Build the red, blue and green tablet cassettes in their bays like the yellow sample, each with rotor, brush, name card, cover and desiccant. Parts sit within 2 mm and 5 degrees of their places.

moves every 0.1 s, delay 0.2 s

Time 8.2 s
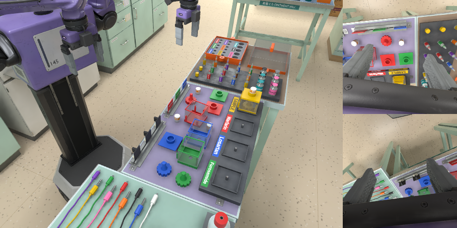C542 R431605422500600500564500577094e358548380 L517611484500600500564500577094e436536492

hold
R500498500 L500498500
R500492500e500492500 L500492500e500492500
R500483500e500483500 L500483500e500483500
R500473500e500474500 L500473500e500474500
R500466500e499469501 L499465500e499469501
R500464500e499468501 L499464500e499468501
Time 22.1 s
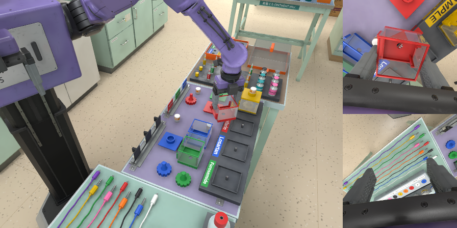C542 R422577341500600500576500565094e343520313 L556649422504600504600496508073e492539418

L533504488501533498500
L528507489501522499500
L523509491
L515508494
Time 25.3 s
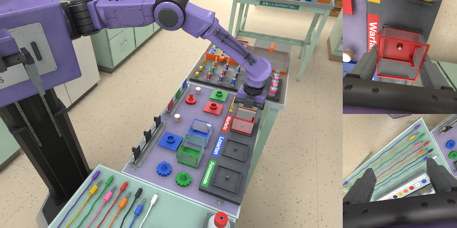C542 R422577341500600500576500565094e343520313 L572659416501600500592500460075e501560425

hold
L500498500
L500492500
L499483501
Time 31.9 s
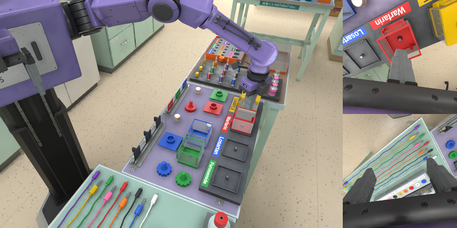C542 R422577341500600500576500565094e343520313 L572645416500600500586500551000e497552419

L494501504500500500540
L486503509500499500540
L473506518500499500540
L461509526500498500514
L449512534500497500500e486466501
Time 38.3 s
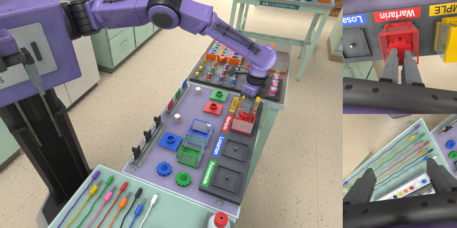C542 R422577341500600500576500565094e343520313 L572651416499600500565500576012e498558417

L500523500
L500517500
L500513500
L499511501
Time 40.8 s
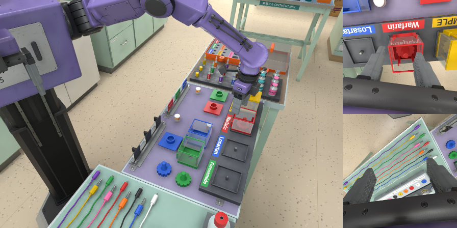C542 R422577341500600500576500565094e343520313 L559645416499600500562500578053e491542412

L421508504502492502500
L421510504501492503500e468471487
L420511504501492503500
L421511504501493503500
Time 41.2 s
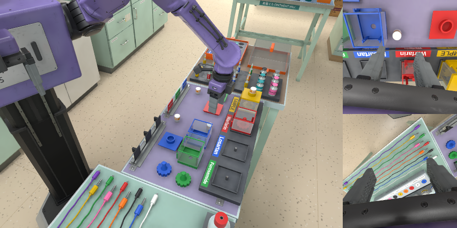C542 R422577341500600500576500565094e343520313 L537647418498600501555500583053e481531408

L421511504502493502500
L421511504502493502500
L421511504502493502500
L424510505501492502500
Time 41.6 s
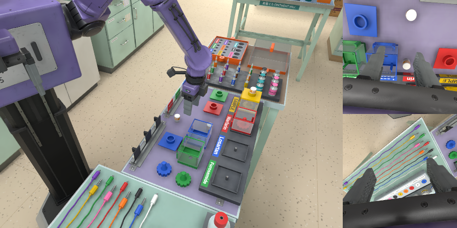C542 R422577341500600500576500565094e343520313 L514650419496600502549500587053e472524406

L428509504501493502500e488485508
L438508504501494502500e493489509
L452506503501496502500e496492508
L467504502e499495507
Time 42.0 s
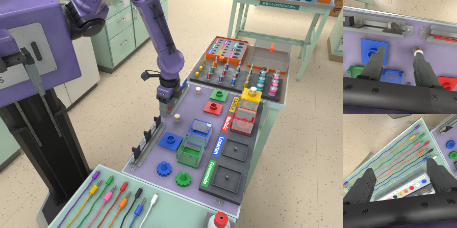C542 R422577341500600500576500565094e343520313 L492653420494600503542500591053e468519409

L482502501500498501500e500497504
hold
hold
hold
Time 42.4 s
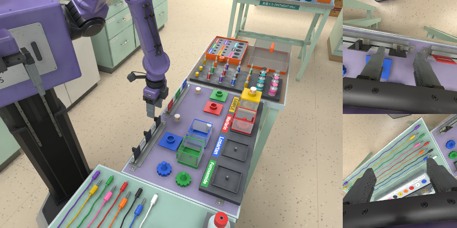C542 R422577341500600500576500565094e343520313 L484654421493600503540500592053e468518410

hold
hold
L500506500500500500471
L500512500
L499520500
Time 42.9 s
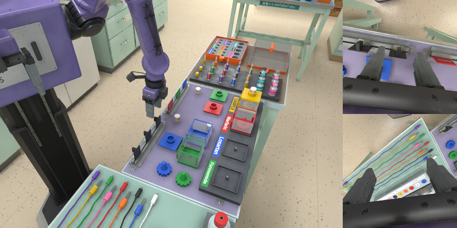C542 R422577341500600500576500565094e343520313 L484654421493600503540500592052e468518410

L500524500
L500522500
L500518500
hold
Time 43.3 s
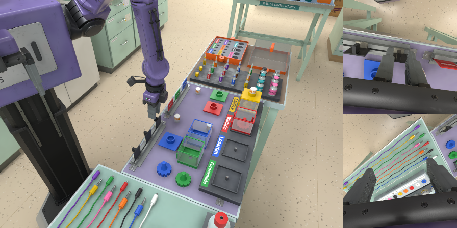C542 R422577341500600500576500565094e343520313 L484660420493600503540500592024e476522413

hold
hold
hold
hold
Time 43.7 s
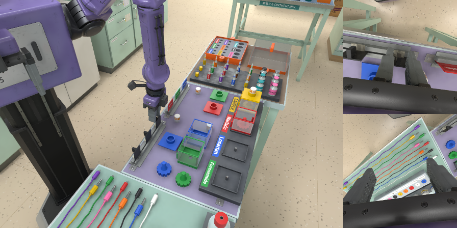C542 R422577341500600500576500565094e343520313 L484663420493600503540500592024e479525415

L500500500500500500476
hold
hold
hold
L500499500
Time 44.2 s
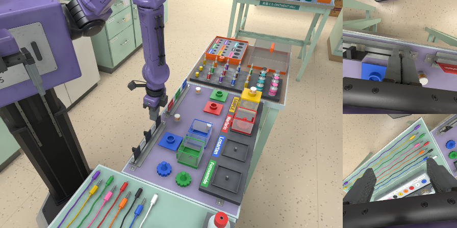C542 R422577341500600500576500565094e343520313 L484663420493600503540500592007e479525415

L500492500
L501482500
L508466500
L518454499
L537452498501500499500
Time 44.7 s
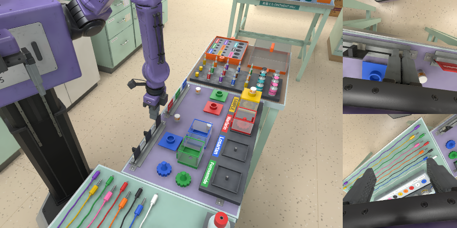C542 R422577341500600500576500565094e343520313 L484659420492600503540500592007e474522412

L554458496502500499500
L569469496504500499500e486511473
L578479495e505521477
L582485495504500499500e518526482
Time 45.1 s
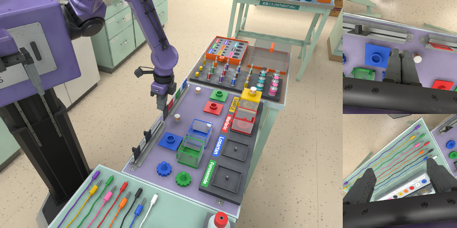C542 R421577341500600500576500565094e343520313 L497646419494600504540499592007e462518405

L583488495504501499500
L583489496504501498500
L582490496504500498500
L583491496504500497500
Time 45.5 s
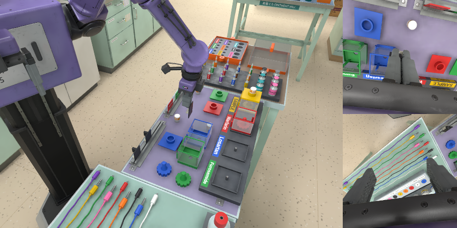C542 R422577341500600500576500565094e343520313 L521642418494599508540495591007e469526400

L583491495504500498500
L583491495504500498500
L583491495503500498500
L580493496503500497500
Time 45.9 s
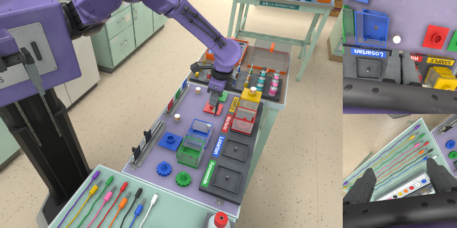C542 R422577341500600500576500565094e343520313 L545639416495599512540491591007e480536402

L575496496503500497500
L560501497
L543505498
L525505499
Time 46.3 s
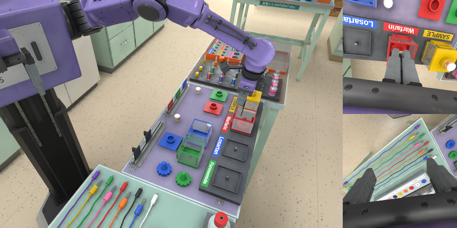C542 R422577341500600500576500565094e343520313 L568638414497599516540487591007e492551409

hold
L505501500
hold
hold
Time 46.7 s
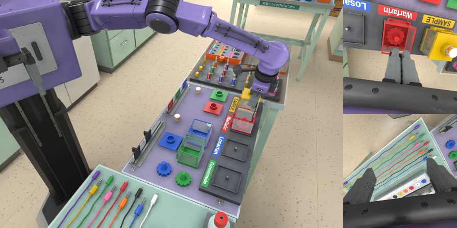C542 R422577341500600500576500565094e343520313 L574639414498599516540486591007e496557413

hold
L500505500
L500509500500501500500
L501514499
L502518499
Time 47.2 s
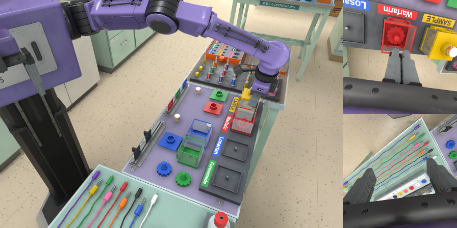C542 R422577341500600500576500565094e343520313 L574639414498599516540486591007e496558413

L502518499
L502517499
L501513498
L500510498
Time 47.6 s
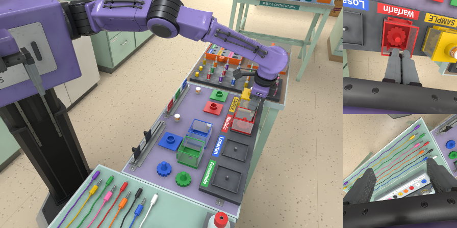C542 R422577341500600500576500565094e343520313 L575644414498599516541486590007e497562414

L499507498
L499505497
L499505498
L499506499
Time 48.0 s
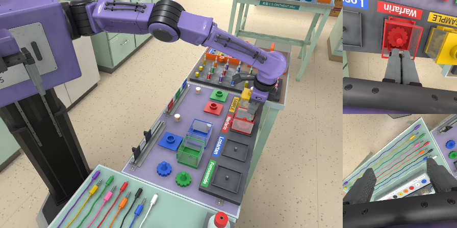C542 R422577341500600500576500565094e343520313 L575647413498599516541486590007e498564414

L500508501497500501500
L501511503493500503500
L502514504490500504500
L503517505488500505500
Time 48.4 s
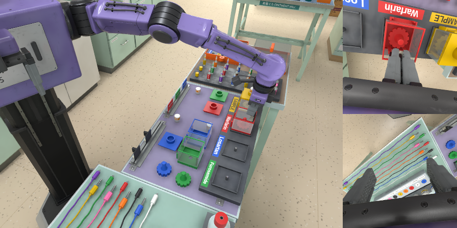C542 R422577341500600500576500565094e343520313 L575649413498599515541487590007e498566415

L502519504
L501520503
L500517501
L500513500499500500500
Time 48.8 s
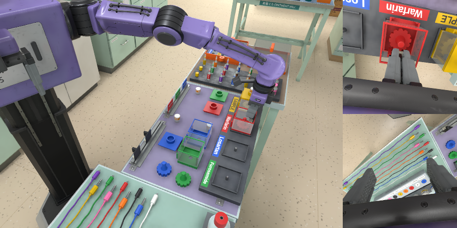C542 R422577341500600500576500565094e343520313 L575654414493600505541498591007e501572421

hold
L500504500
hold
hold
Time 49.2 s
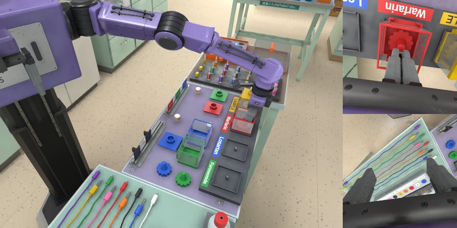C542 R422577341500600500576500565094e343520313 L575658414493600504541500591007e501575422

hold
L500502500500500501510
hold
hold
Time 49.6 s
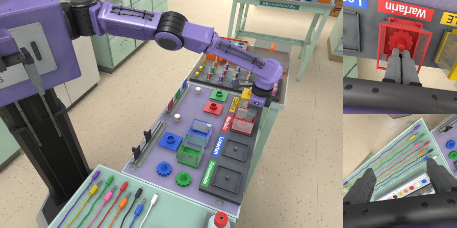C542 R421577341500600500576500565094e343520313 L575658414493600504541500591009e501575422

L500499500500500500500
L499498500
L499492500
L499483500
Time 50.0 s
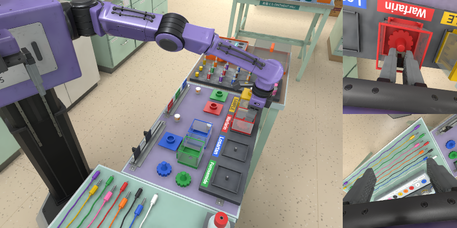C542 R422577341500600500576500565094e343520313 L575659415492600504541500591017e501576422

L498467501e496468489
L495454502
L484445506
L470445512500500500540
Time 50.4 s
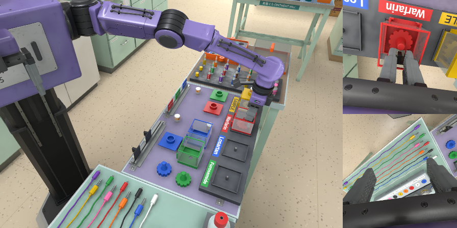C542 R422577341500600500576500565094e343520313 L575654415492600504541500591017e500568420

L453458519500500500540
L440474525500499500540
L432491529e464440483
L429503530
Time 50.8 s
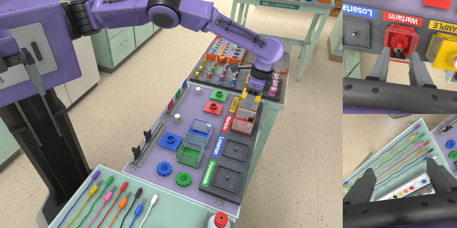C542 R422577341500600500576500565094e343520313 L567639418493600503541500591062e493546415

L428510530
L428513530
L427514530
L427515530e478473502
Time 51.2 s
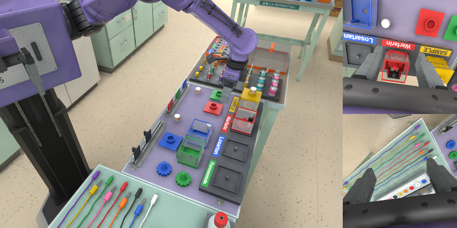C542 R422577341500600500576500565094e343520313 L547639426493600503540500592062e484532412

L427515530500500500500e481475506
L428515529
L429515529
L430516528
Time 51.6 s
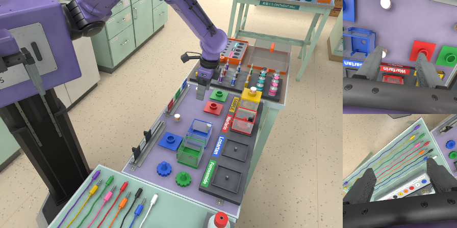C542 R422577341500600500576500565094e343520313 L526643435494600503540500592062e478524413

L434520527
L441524524
L456525517
L472523511
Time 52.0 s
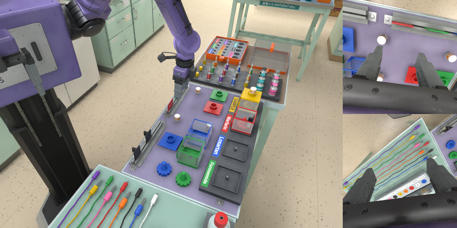C542 R422577341500600500576500565094e343520313 L506648444494600503540500592062e477519422

L486517505
hold
hold
hold
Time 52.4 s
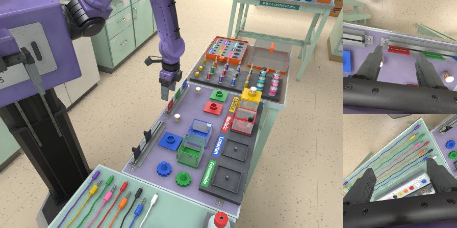C542 R422577341500600500576500565094e343520313 L497655447493600503540500592062e481520428

hold
hold
L500508500
L500516501
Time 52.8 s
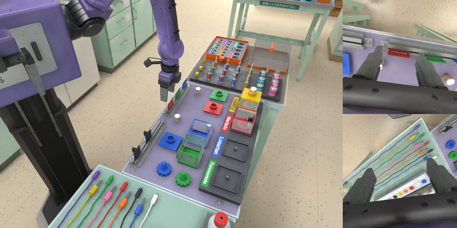C542 R422577341500600500576500565094e343520313 L497655447493600503540500592062e481521428

L500526501
L501530501
L500529501
L501523500
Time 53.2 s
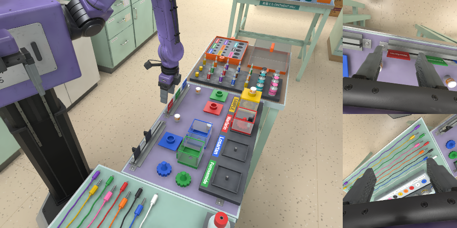C542 R422577341500600500576500565094e343520313 L497660447493600503540500592062e486525432

L500515500
hold
hold
hold
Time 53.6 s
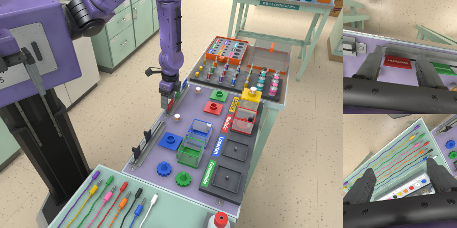C542 R422577341500600500576500565094e343520313 L497667448493600503540500592062e490530436

hold
L500500500500499500460
L500500500500499500460
L499500500500500500460
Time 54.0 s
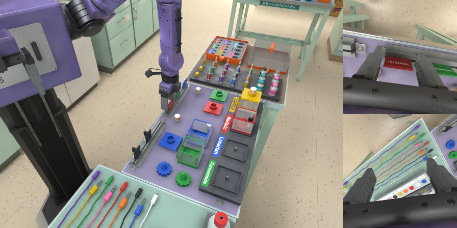C542 R422577341500600500576500565094e343520313 L497668448493600503540500592049e491530436

L499500500500500499490
L499498500500500500490
L500491500500500500490
L501482500
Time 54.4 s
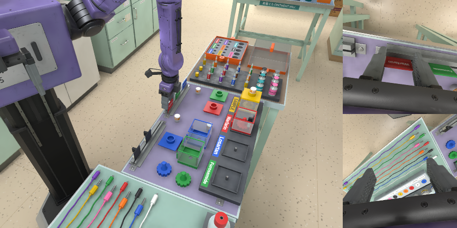C542 R422577341500600500576500565094e343520313 L497667448494600503540500592049e491530437

L508466497e475477469
L517455492e466474456
L536455485502500499500e467483444
L552464478503500499500e475498442
